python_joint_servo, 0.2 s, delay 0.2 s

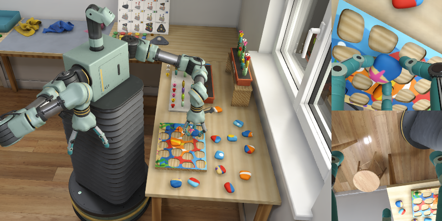R joints 109 80 -78 136 -118 139 108, 279 -359 262, 0 0 -100, 17 99 0, 142, tips 0 -82 147, 71 41 147, -71 41 147. L joints 75 28 -79 95 -142 117 22, 516 127 67, 0 0 -100, 100 -5 0, 47, tips 0 31 146, 28 -15 146, -27 -15 146. Torso joints 321. Base. Camera 1037 -974 1181, -42 66 -63, 83 55 2
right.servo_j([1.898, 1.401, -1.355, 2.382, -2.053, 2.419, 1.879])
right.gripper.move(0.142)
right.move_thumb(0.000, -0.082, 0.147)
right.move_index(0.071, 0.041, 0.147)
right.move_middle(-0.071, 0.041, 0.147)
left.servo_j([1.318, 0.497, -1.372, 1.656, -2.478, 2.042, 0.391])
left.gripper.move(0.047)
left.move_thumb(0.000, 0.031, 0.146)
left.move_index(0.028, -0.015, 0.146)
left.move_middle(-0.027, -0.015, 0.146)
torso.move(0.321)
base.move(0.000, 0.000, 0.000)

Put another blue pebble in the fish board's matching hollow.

right.servo_j([1.900, 1.400, -1.353, 2.382, -2.052, 2.421, 1.879])
left.servo_j([1.315, 0.254, -1.390, 1.681, -2.538, 2.117, 0.777])
left.gripper.move(0.032)
left.move_thumb(0.000, 0.022, 0.143)
left.move_index(0.015, -0.008, 0.141)
left.move_middle(-0.014, -0.009, 0.141)
